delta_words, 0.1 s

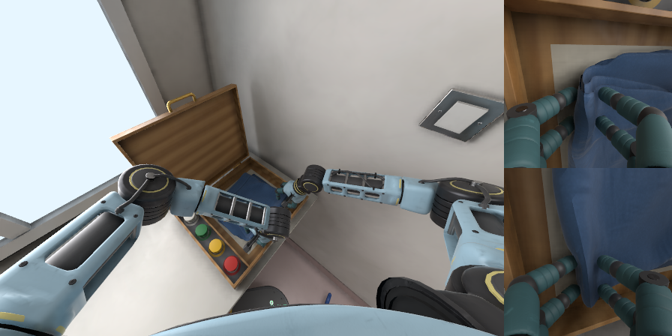R 138 634 361, -25 94 22, -70 -34 63, 20, tips 19 -18 131, 19 17 130, -19 19 130, -19 -16 130. L 11 633 219, -25 94 22, -69 -34 64, 20, tips 19 18 131, 19 -18 130, -19 -19 131, -19 17 131. Base. Head -8 50. Camera 676, 0 77 64, 100 0 0

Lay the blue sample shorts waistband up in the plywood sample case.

R right 6 up 1 near 6 tipnear 4 tipright 4 open 7t500497501i500503500m500502500r500495501 L right 6 near 6 tipnear 4 tipright 4 open 6t500503500i500498500m500500500r500505500 B500500500 E501500
